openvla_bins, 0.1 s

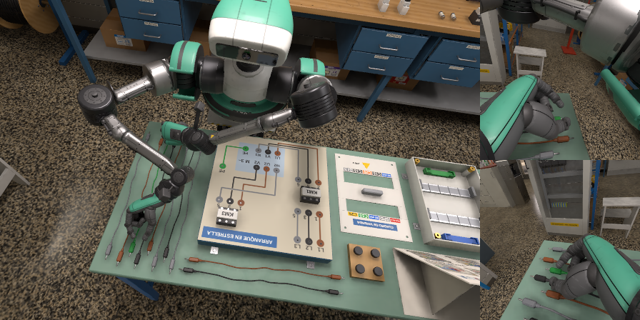R -293 219 807, -15 97 21, -99 -15 1, 9, tips 15 30 124, 15 64 125, 6 44 75, -10 40 66, -22 39 59. L -228 -128 985, -10 -29 95, 99 6 12, 9, tips 15 -29 124, 15 -64 125, 6 -44 74, -10 -40 66, -21 -39 60. Base. Camera 875, 7 -55 -83

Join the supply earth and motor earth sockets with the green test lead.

128 128 128 128 128 129 26 128 128 128 128 128 128 128 128 128 128 128 128 128 128 128 127 133 133 126 130 127 26 128 128 128 128 128 128 128 128 128 128 128 128 128 128 128 128 128 128
